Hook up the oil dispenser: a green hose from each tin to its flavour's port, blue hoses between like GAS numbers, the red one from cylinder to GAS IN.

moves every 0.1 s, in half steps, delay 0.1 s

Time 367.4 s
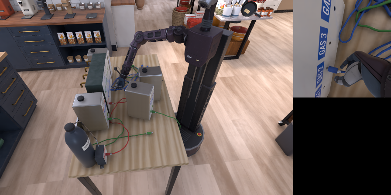C545 R433726496453526416496595532015t513520604i513559605m505537562r491534556l482533550e488640550

Rr501500500
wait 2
R506500497r500500499
R507500497t500504500i500495500
hold
Ri500495500
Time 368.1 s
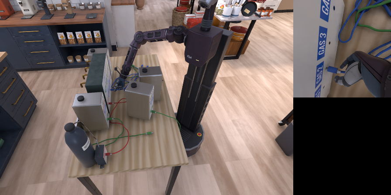C545 R433726496453526416496595532014t513521604i513558605m505537562r492534555l482533550e488640550

Rt499504500i500495500r500500501
R506498499i500495500
Rt500503500i501495500
Rt500504500i501494500
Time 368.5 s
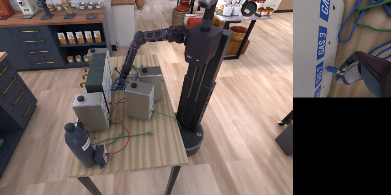C545 R433726496453526416496595532006t512526604i513552606m505537562r491534556l482533550e488640550

Rt500504500i500497500
Rt500504500i500500499
Rt500504500
Rt500504500
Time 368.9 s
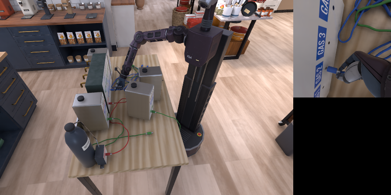C545 R433726496453526416496595532001t513530604i513549606m505537562r491534556l482533550e488640550

Rt500504500
Rt500504499i500495499
Rt501513495i502486495m501500498r500500498l500500498
Rt501514494i502485495m501500497l501500498
